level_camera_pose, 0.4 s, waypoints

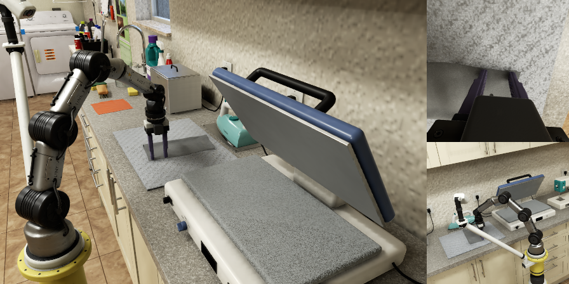R -199 577 1086, 0 100 0, -93 0 -37, 38. Camera 1509, 0 43 90, 100 0 0
R450644522500600500407500463038

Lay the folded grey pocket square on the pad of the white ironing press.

R449637523503600493407500463038
